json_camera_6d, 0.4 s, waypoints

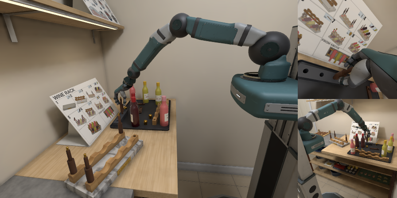R -184 29 984, 5 94 34, -85 -14 50, 34, tips 15 22 125, 22 72 125, 4 72 125. Base. Camera 462, -4 -94 -34
{"arm": {"position": [-0.184, 0.029, 0.984], "rotation": [-0.520, 0.310, -0.796, -0.853, -0.139, 0.504], "gripper": 0.034, "thumb": [0.015, 0.022, 0.125], "index": [0.022, 0.072, 0.125], "middle": [0.004, 0.072, 0.125]}, "base": [0.000, 0.000, 0.000]}

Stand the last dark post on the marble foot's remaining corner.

{"arm": {"position": [-0.182, 0.046, 0.990], "rotation": [-0.521, 0.310, -0.795, -0.853, -0.142, 0.503], "gripper": 0.035, "thumb": [0.015, 0.023, 0.125], "index": [0.021, 0.072, 0.125], "middle": [0.004, 0.071, 0.125]}, "base": [0.000, 0.000, 0.000]}
